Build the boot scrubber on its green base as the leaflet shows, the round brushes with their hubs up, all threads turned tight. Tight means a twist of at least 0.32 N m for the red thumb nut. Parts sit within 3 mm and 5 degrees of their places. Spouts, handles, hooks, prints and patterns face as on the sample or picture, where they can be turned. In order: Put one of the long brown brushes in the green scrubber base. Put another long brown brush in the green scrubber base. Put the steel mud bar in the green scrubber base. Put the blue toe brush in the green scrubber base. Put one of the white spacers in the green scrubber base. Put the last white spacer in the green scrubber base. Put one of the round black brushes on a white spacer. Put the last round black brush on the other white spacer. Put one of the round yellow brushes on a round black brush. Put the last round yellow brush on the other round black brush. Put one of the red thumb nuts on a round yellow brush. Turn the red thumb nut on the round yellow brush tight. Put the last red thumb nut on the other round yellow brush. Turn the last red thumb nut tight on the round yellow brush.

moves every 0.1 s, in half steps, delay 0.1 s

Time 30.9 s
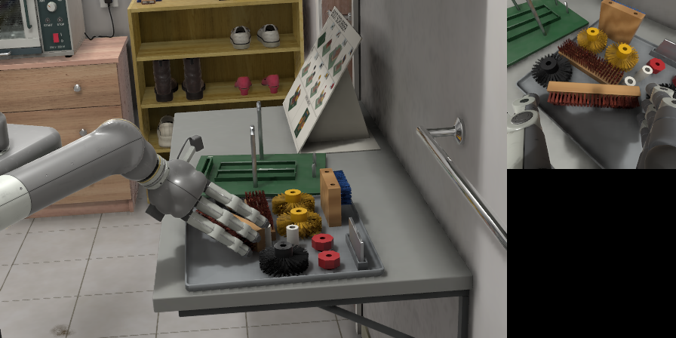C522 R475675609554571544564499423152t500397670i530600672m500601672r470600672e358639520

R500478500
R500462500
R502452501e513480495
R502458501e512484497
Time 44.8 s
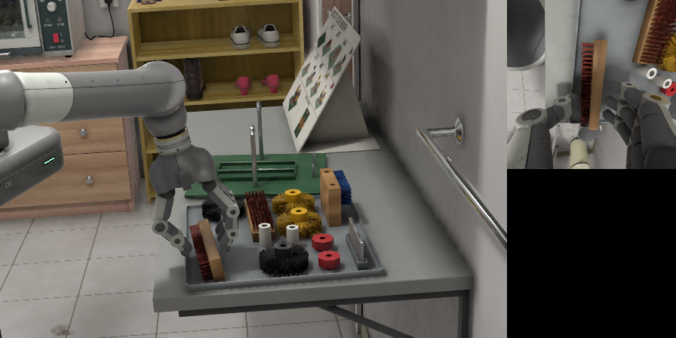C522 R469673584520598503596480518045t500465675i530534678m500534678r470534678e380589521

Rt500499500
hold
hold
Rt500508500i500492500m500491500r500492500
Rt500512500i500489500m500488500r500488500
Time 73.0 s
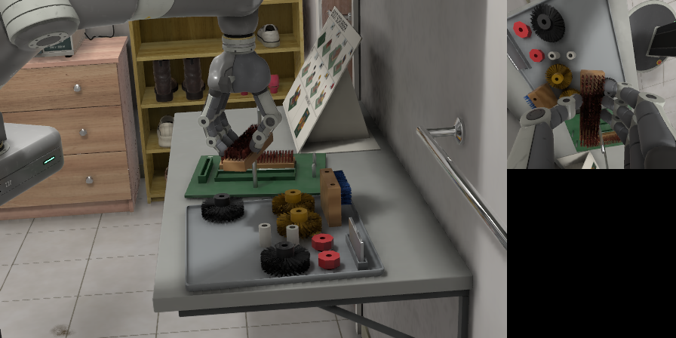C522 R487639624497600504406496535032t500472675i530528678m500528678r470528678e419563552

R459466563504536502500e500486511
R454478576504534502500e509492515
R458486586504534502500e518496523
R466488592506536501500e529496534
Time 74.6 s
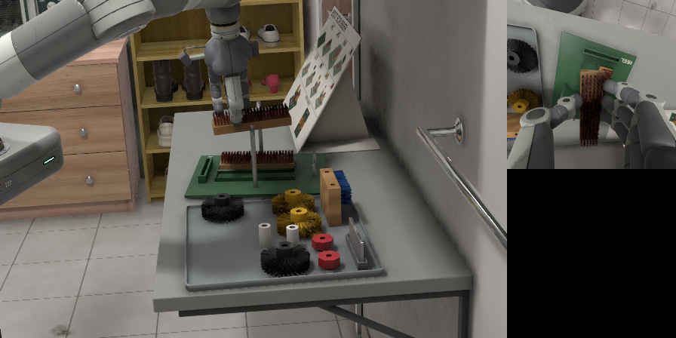C522 R482647686503598518488483598032t500472675i530528678m500528678r470528678e443567582

R503584503505522502500e519546495
R501570503504518502500e514540493
R500548500502512501500
R499528497503508499500
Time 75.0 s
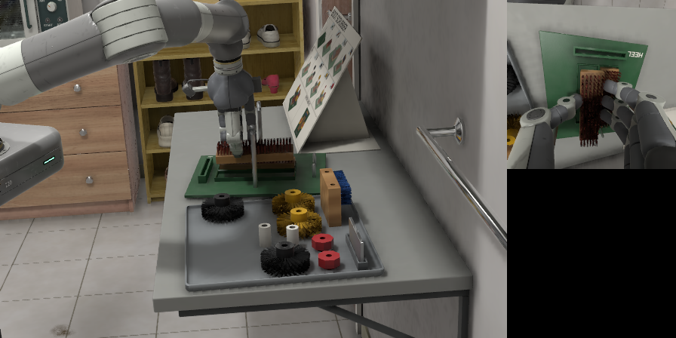C522 R483664687504598520505480598032t500472675i530528678m500528678r470528678e447577582

R499512497
hold
R500500500
hold
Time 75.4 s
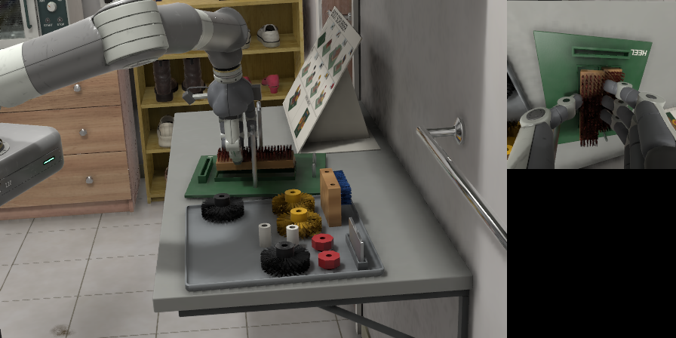C522 R483667687505598521507479598032t500472675i530528678m500528678r470528678e448579581

hold
R501506498503500499500
R501512498
R499516497503498499500
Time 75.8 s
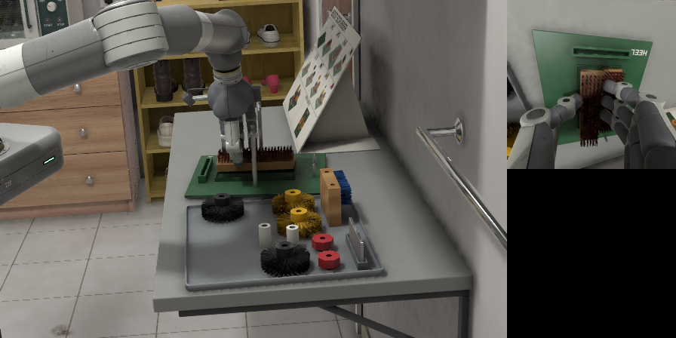C522 R483668687505598522507478597032t500472675i530528678m500528678r470528678e448580581

R498516499503498499500
R499514497
R497510497
R497506497501500503500
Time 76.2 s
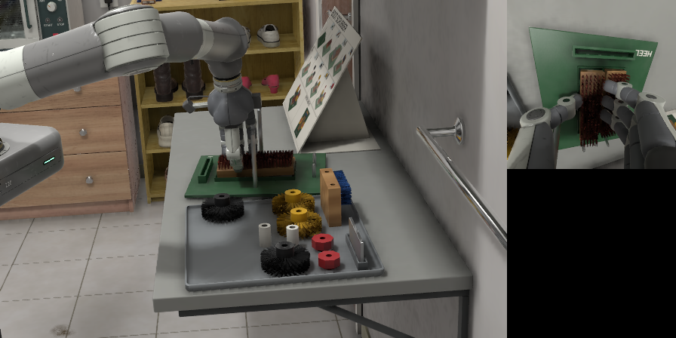C522 R483671686505597523506477597032t500472675i530528678m500528678r470528678e448582579

R497502497500500504500
R501504498498500505500
R504506502494500504500
R501504503
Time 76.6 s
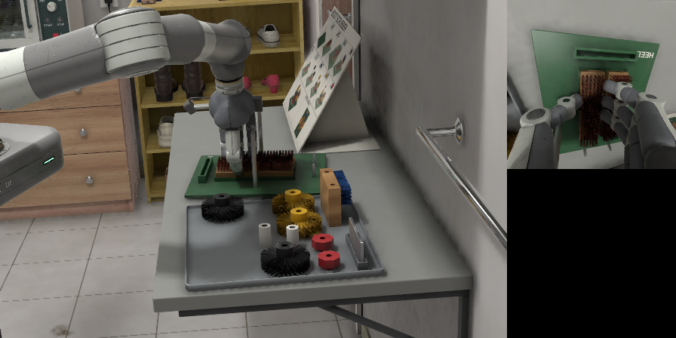C522 R483672686502598522507478597032t500472675i530528678m500528678r470528678e448583580

hold
hold
hold
R500502500t500520493i500487496m500487496r500488496
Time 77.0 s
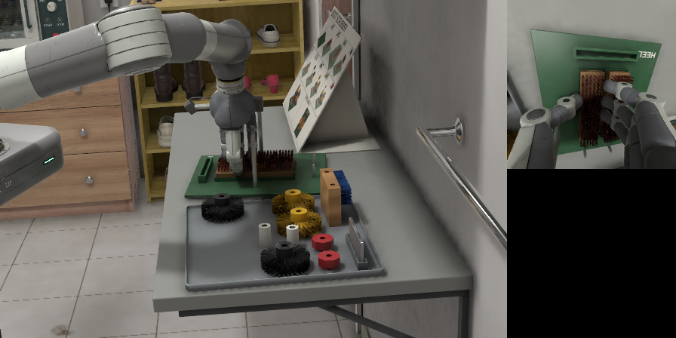C522 R483673686502598520507479598032t500472675i530528678m500528678r470528678e449582581

R501504498t500507498i500496499m500496499r500496499
Rt500499500i500501500m500501500r500501500
R500504496t500498500i500502500m500502500r500502500
R500504496t500497500i500503500m500503500r500503500
Rt500497500
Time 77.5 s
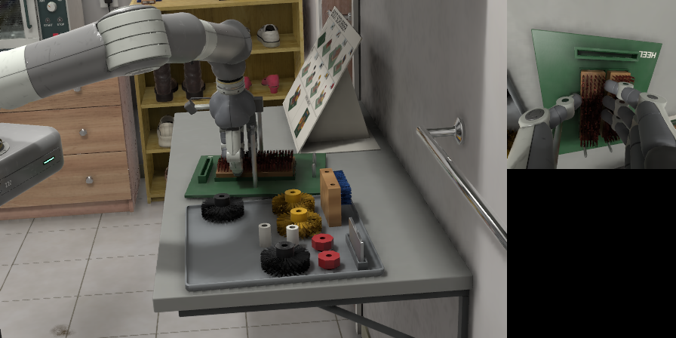C522 R483673686502598521507479598036t500470675i530530678m500530678r470530678e449582581

Ri500502500m500502500r500502500
Ri500502500m500502500
Rr500502500
R500496500m500502500
R501492503i500502500
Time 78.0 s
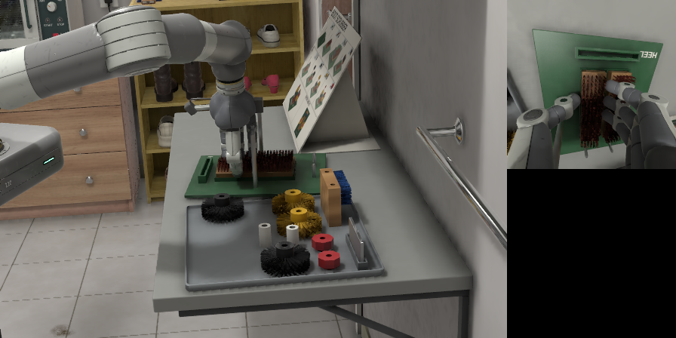C522 R483673685502598521507479598040t500468675i530532678m500532678r470531678e449583581

R501488503e501498503
R499484502r500499500e500498500
R500478500i500499500e496492498
R500474500t500499500m500499500r500500501
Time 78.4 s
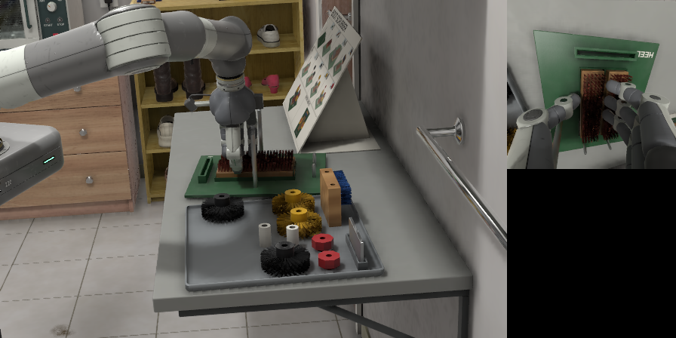C522 R483671686502598521507479598042t500468675i530533678m500533678r470533678e449582581

R498476499t500498500
R498480499t500498501
R500488500
Rr500500499
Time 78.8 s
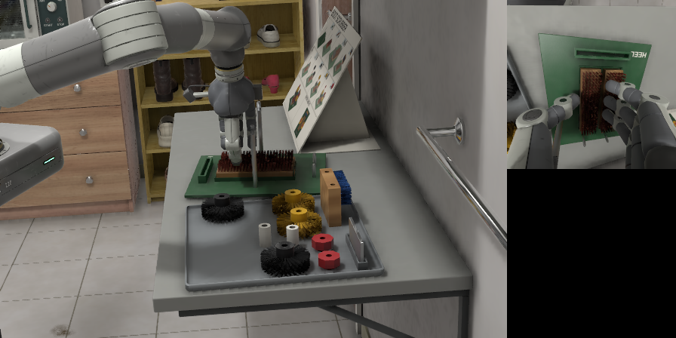C522 R483666686502598521507479598042t500467675i530532678m500532678r470533679e447579581

R500500500
hold
R500498500t500504500i500496500m500496500r500496500
R500490500t500512500i500489500m500488500r500489500
R500476500t500512500i500489500r500489500
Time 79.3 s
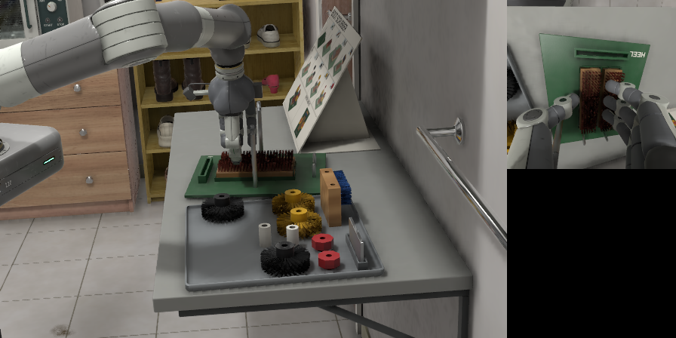C522 R483665686502598520507479598042t500466676i530532678m500531678r470532678e447579581

R500456500t500503499i500499500m500499500r500499500
R500438500t500512496i500494498m500494498r500494498e489472500
R498422499t500502500i500499500m500499500r500499500e486468498
R499418497499502502500t500512497i500493499m500493499r500493499e483462504
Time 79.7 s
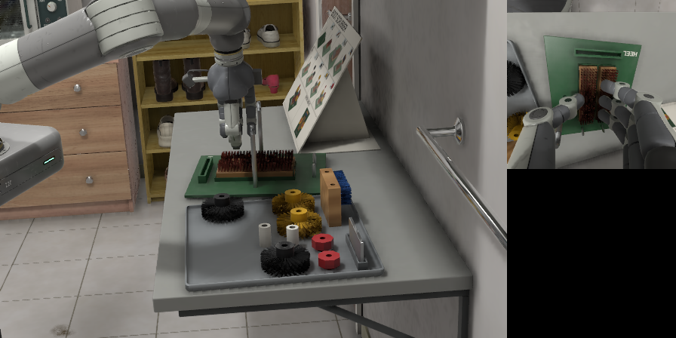C522 R483656686502598521507479598024t500476675i530524678m500523678r470524677e445574580

R502428495497512501500t500519492i500490497m500490497r500490497e482462505
R507446490497522503500t500499501i500501501m500501501r500501501
R516462474496528505500t500492504i500502502m500503502r500502502
R526476457496532505500t500488505
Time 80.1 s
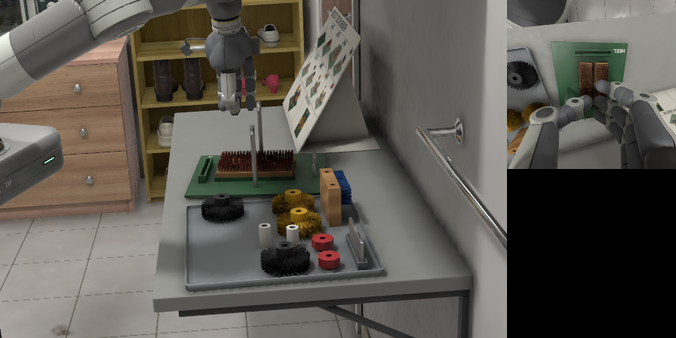C522 R483640684503598519516481597001t500490671i530516676m500515676r470516676e442566581

R534488436497534503500
R544496419497534503500e480498461
R548504410498530504500
R551512409498526504500
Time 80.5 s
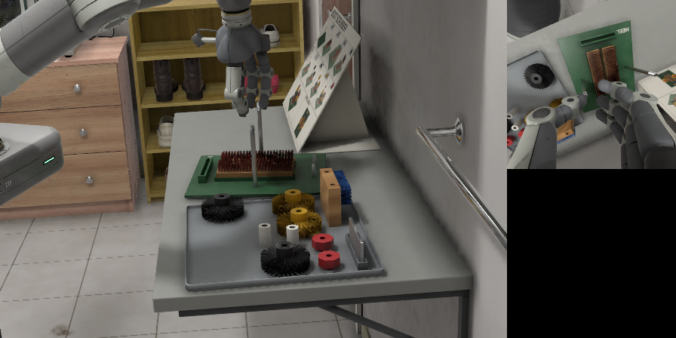C522 R491637671505599515540484590017t500479675i530520678m500520678r470520678e437563575

R548516410497524503500
R548516410497524501500e486508468
R551518409497528501500e489512471
R551520409496530500500e491510476
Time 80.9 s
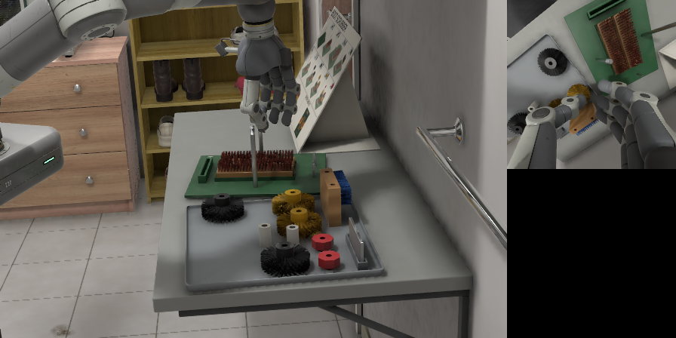C522 R502640651505599514557486581018t500479676i530520678m500520678r470520678e434564567

R547518412496530500500e492508479
R548518410497532501500e493510482
R548518410497532501500e496512485
R550518411497528501500e499514487
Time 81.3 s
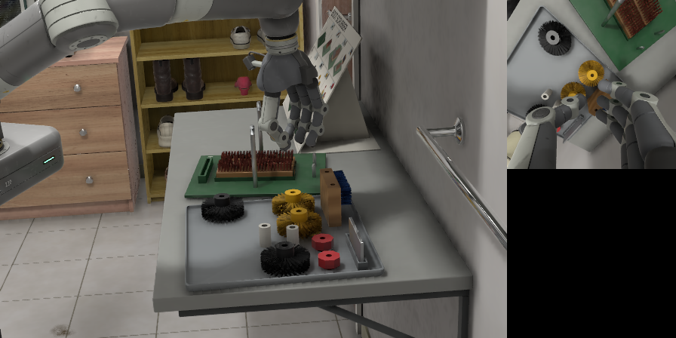C522 R513644631507599510575488565018t500479676i530520678m500520678r470520678e432567562

R550520411498526499500e501516487
R548522410498524499500e502518490
R547526412496524498500e508524492
R548528414496528498500
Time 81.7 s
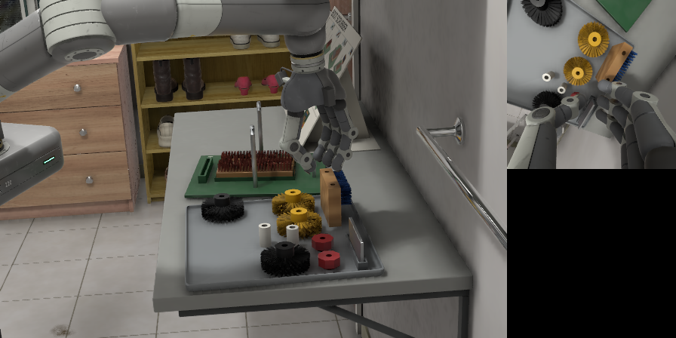C522 R524648610508599507587490548018t500479676i530520678m500520678r470520678e432571559

R543532421498532499500
R538538429498534499500
R530538447496534498500
R520538465497532497500
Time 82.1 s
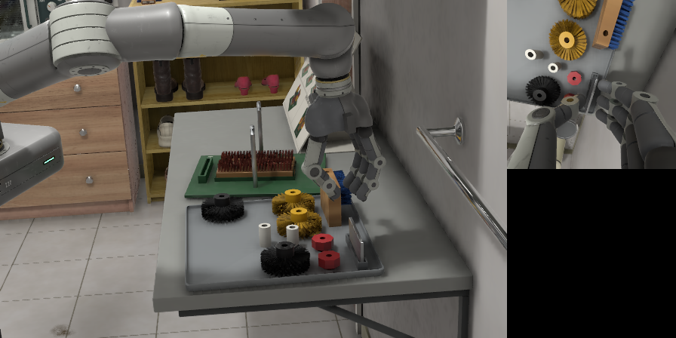C522 R534656592509600504596490526018t500479676i530520678m500520678r470520678e435577559

R509530484497522497500e503520493
R502520495499514497500
hold
R500502500
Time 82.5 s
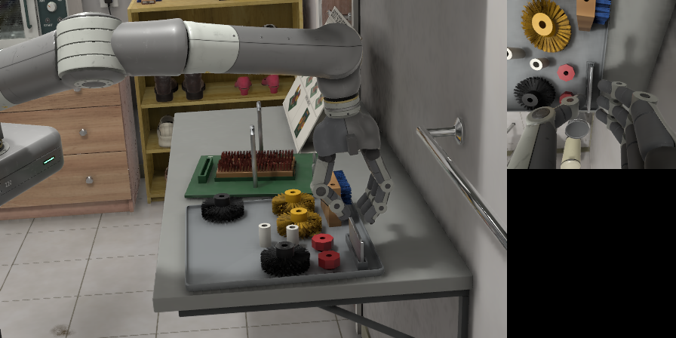C522 R537663588511599501599489508018t500479676i530520678m500520678r470520678e436581558

hold
hold
R500506500
R500512500500502500500
R502522501
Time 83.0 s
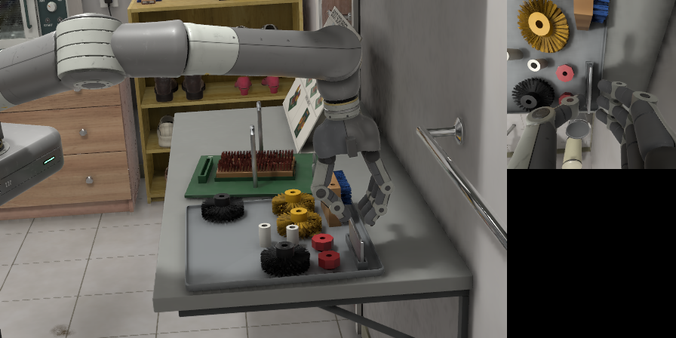C522 R537663588511599501599489508018t500479676i530520678m500520678r470520678e436581558

R501528503
R500530500
R500528500
R500522500
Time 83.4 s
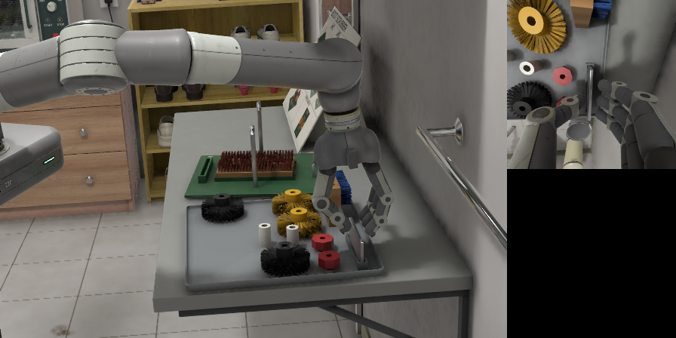C522 R537669588511599501599489507018t500479676i530520678m500520678r470520678e437584558

R500516500
R500508500
hold
R499500502
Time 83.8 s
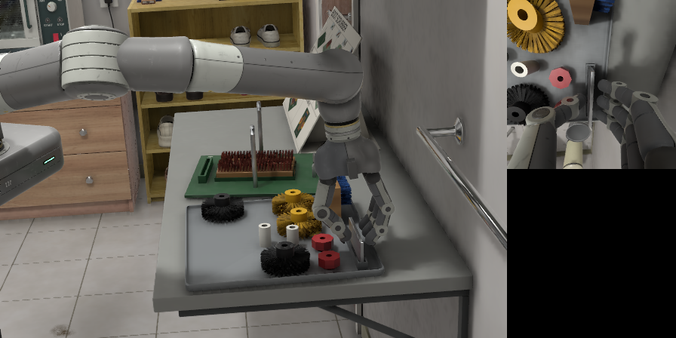C522 R537673588511599501599489507018t500479676i530520678m500520678r470520678e437586558

hold
Rt500503501i500495500m500495500r500495500
Rt500504501i500494500m500494500
Rt500505500i500494500m500494500r500494500
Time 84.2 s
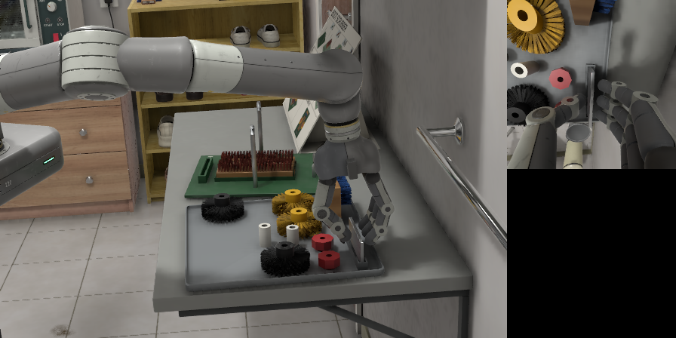C522 R537673588511599501599489507017t500479676i530519678m500519678r470519678e437586558

Rt500506500i500494500m500494500r500494500
Rt500506500i500494500m500494500r500494500
Rt500506500i500494500m500494500r500494500
Rt500505498i500497499m500497499r500497499
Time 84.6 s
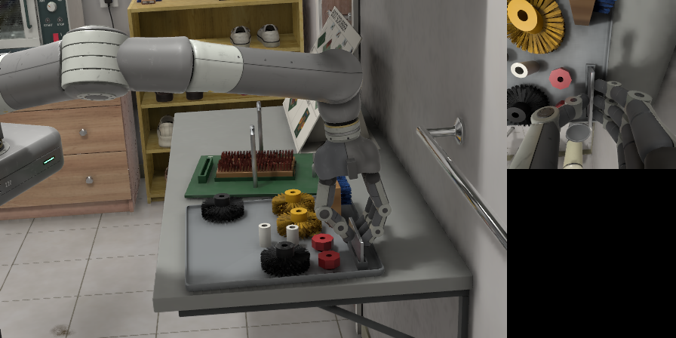C522 R537673588511599501599489507004t500485676i530512679m500512679r470512679e437586558

Rt500515492i500492496m500492496r500492496
R500500500t500525486i500487493m500487493r500487493
R500490500t500527485i500486493m500485493r500486493
R500476500t500527485i500485493r500485493
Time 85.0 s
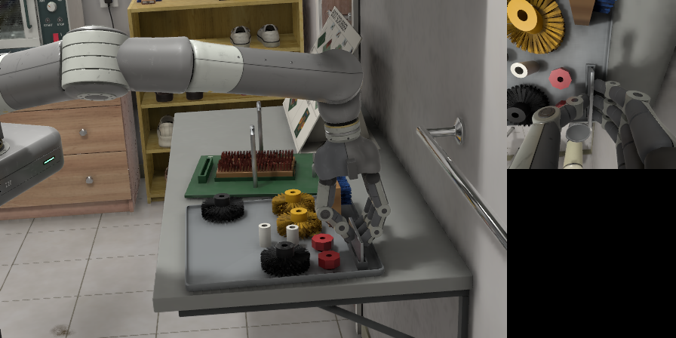C522 R537673588511599501599489507000t500486676i530510678m500510678r470510678e437586558

R495456502e496482500
R487442510500502500500
R466440527500504500500
R447446547
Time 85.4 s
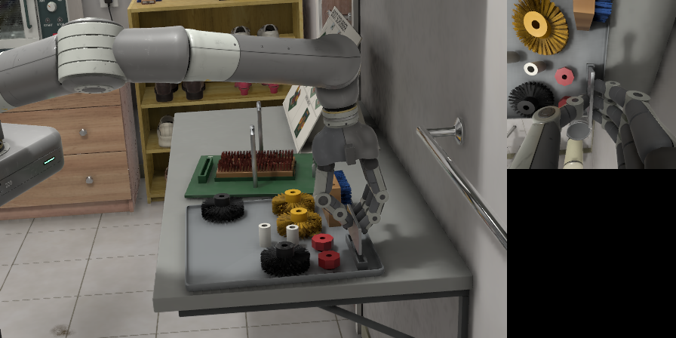C522 R536665589511599501599489507000t500487675i530510678m500510678r470510678e436581558

R432456560499502502500e468456488
R425466566499504502500e469462486
R422474569e470464489
R419478570
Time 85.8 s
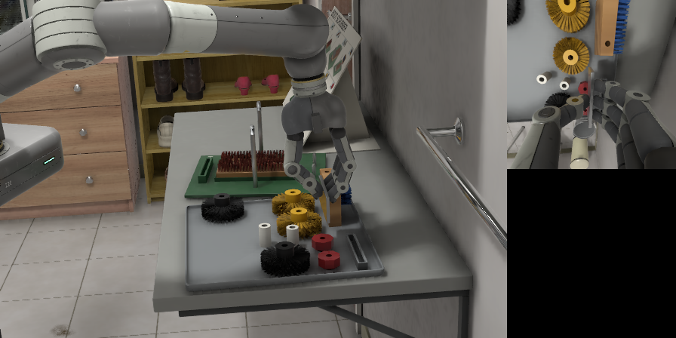C522 R522655601511599500599489504000t500487675i530510678m500510678r470510678e428571555

R421480570502502501500
R425480572e482474501
R428482575501502503500e490480507
R431482579501504503500e498480514
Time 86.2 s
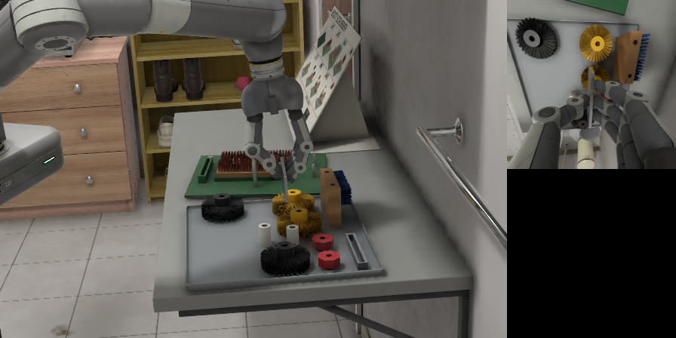C522 R505651616512599500599488503000t500487675i530510678m500510678r470510678e423564554

R433482582e502478520
R436480586e508480527
R443482586501502503500e514484532
R446482588499504502500e520484539
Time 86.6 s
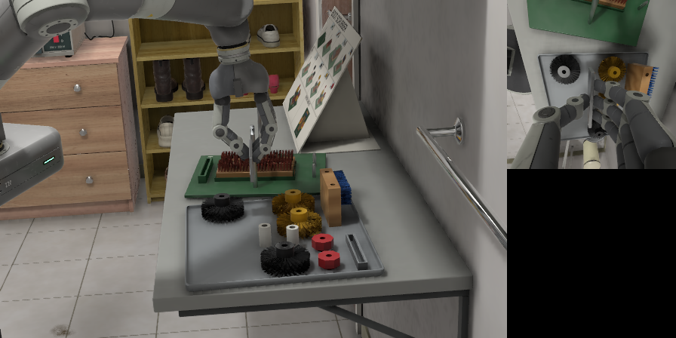C522 R490647634511599500599489501000t500487675i530510678m500510678r470510678e423559558

R450482594500504500500e526486546
R454480596
R458482595502502501500
R462484597
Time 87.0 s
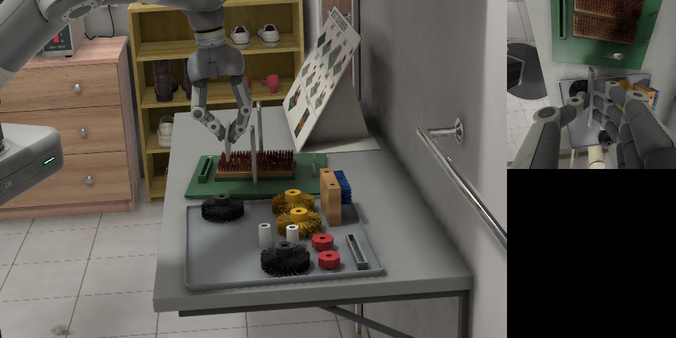C522 R479644655511599499599489498000t500487675i530510678m500510678r470510678e428555569

R466488598502502501500e536498568
R466496598500504500500e538504573
R466512597e538510578
R468528593502502501500
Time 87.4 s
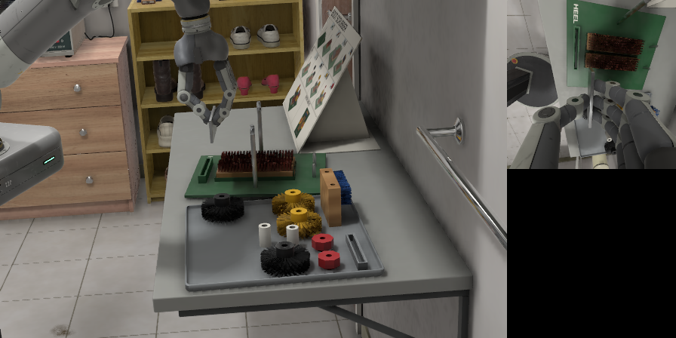C522 R470642677511599499599489496000t500487675i530510678m500510678r470510678e435554584

R473550576502504501500
R480568557
R489572535503502499500e531542533
R493566516e526540516
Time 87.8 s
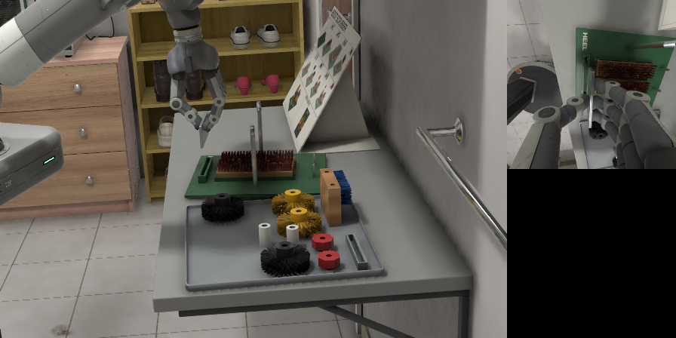C522 R464652694510599498599490494000t500487675i530510678m500510678r470510678e443559600

R497548503502502501500e516528507
R498528499e510518502
R501512498
R501502498501500498500
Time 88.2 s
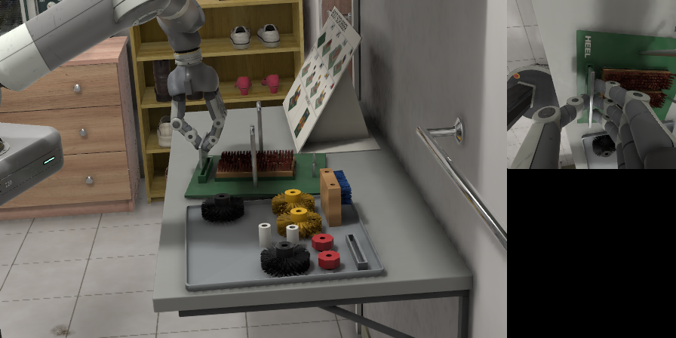C522 R463664696510600499599490492000t500487675i530510678m500510678r470510678e447566603

hold
hold
hold
hold
R500502500496500500500
